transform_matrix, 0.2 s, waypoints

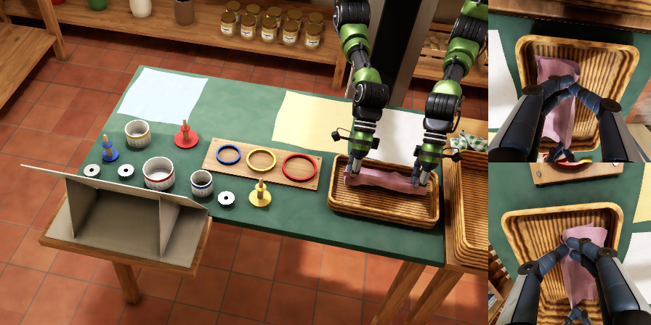R 670 -94 67, 8 0 -100, -100 0 -8, 0, tips 0 -9 146, 12 4 146, -12 6 148. L 671 92 68, 8 0 -100, 100 0 8, 0, tips 0 6 144, 12 -3 146, -12 -2 146. Base. Camera 1642 -218 1187, -63 -13 -76, -22 97 1
right matrix: -0.002 -0.997 0.082 0.670 -1.000 0.002 0.001 -0.094 -0.002 -0.082 -0.997 0.067; gripper: 0.000; thumb: 0.000 -0.009 0.146; index: 0.012 0.004 0.146; middle: -0.012 0.006 0.148
left matrix: 0.002 0.996 0.085 0.671 1.000 -0.002 -0.002 0.092 -0.002 0.085 -0.996 0.068; gripper: 0.000; thumb: 0.000 0.006 0.144; index: 0.012 -0.003 0.146; middle: -0.012 -0.002 0.146
base: 0.000 0.000 0.000

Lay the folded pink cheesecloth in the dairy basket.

right matrix: -0.002 -0.995 0.096 0.690 -1.000 0.002 0.002 -0.094 -0.002 -0.096 -0.995 0.054; thumb: 0.000 0.027 0.122; index: 0.012 -0.020 0.131; middle: -0.012 -0.022 0.131
left matrix: 0.002 0.995 0.099 0.691 1.000 -0.002 0.000 0.093 0.000 0.099 -0.995 0.053; thumb: 0.000 -0.024 0.124; index: 0.012 0.021 0.131; middle: -0.012 0.022 0.131
